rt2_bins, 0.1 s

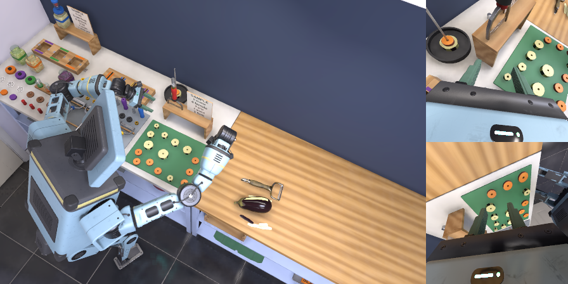R 611 -204 181, -26 26 -93, -94 -30 18, 44. L 571 231 141, 56 -52 -64, -68 -73 0, 66. Base. Camera 100 -737 1612, 35 34 -87, 77 -64 5

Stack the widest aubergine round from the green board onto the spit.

0 128 128 128 128 128 128 153 119 113 124 128 129 123 101 128 128 128
